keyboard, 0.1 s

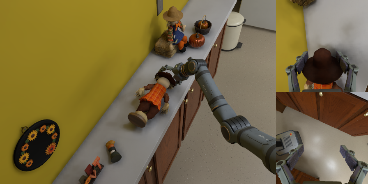R 654 909 900, -42 91 7, 11 -2 99, 106. L 55 941 865, -58 70 42, 62 71 -34, 86. Camera 999, -8 77 63, 99 10 0

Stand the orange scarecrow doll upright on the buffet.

L> x40
